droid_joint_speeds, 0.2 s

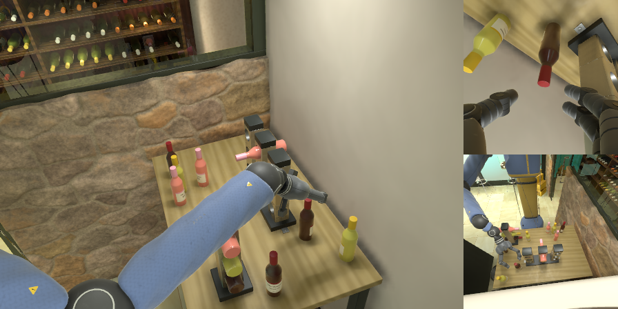R joints 66 31 -72 71 -40 -20 -21, 1097 -124 220, 61 33 -72, -59 80 -13, 72, tips 0 -48 177, 15 47 178, -15 47 178. Torso joints 919. Base. Camera 688 -830 1010, 20 77 -61, 95 -31 -8

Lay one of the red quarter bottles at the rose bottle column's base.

[-0.05, -0.10, 0.14, -0.26, -0.11, 0.23, 0.23, 0.52, 0.000, 0.000, 0.000, 0.000, 0.000, 0.000, 0.000, 0.000, 0.000, 0.000, 0.000, 0.000, 0.00]
